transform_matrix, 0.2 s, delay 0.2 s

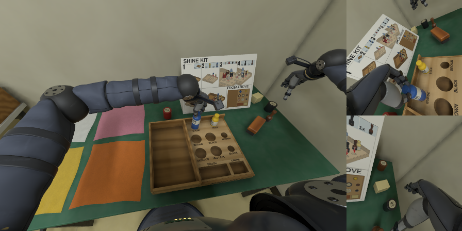R 500 -669 162, 0 1 -100, 77 -64 0, 96, tips 15 -12 123, 21 106 124, 4 106 125, -13 107 122, -28 104 102. L 473 -205 136, 3 1 -100, -64 77 -1, 14, tips 15 -29 125, 24 -59 125, 6 -59 126, -10 -43 56, -22 -42 51. Base. Head -12 49. Camera 127 -17 543, 65 -14 -75, -21 -98 0
right matrix: 0.641 0.768 -0.001 0.500 0.768 -0.641 0.005 -0.669 0.004 -0.004 -1.000 0.162; gripper: 0.096; thumb: 0.015 -0.012 0.123; index: 0.021 0.106 0.124; middle: 0.004 0.106 0.125; ring: -0.013 0.107 0.122; little: -0.028 0.104 0.102
left matrix: -0.765 -0.643 0.029 0.473 -0.643 0.766 0.005 -0.205 -0.025 -0.015 -1.000 0.136; gripper: 0.014; thumb: 0.015 -0.029 0.125; index: 0.024 -0.059 0.125; middle: 0.006 -0.059 0.126; ring: -0.010 -0.043 0.056; little: -0.022 -0.042 0.051
base: 0.000 0.000 0.000
head: -0.210 0.847

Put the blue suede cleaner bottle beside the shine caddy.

right matrix: 0.641 0.768 -0.001 0.500 0.768 -0.641 0.005 -0.669 0.003 -0.004 -1.000 0.162
left matrix: -0.765 -0.643 0.029 0.472 -0.643 0.766 0.005 -0.205 -0.025 -0.015 -1.000 0.133; gripper: 0.000; thumb: 0.015 -0.043 0.121; index: 0.023 -0.053 0.123; middle: 0.006 -0.050 0.122; little: -0.021 -0.041 0.051
